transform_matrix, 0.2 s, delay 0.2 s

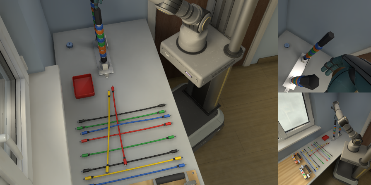R 384 -290 433, 24 25 -94, -65 -67 -34, 53, tips 12 6 104, 21 71 105, 6 73 105. Base. Camera 915 683 1344, -35 -45 -82, -79 61 0
matrix: 0.718 -0.654 0.239 0.384 -0.696 -0.675 0.245 -0.290 0.001 -0.343 -0.939 0.433; gripper: 0.053; thumb: 0.012 0.006 0.104; index: 0.021 0.071 0.105; middle: 0.006 0.073 0.105
base: 0.000 0.000 0.000

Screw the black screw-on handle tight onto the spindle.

matrix: 0.718 -0.654 0.240 0.324 -0.697 -0.673 0.249 -0.236 -0.001 -0.345 -0.938 0.459; thumb: 0.012 0.006 0.105; index: 0.020 0.072 0.105
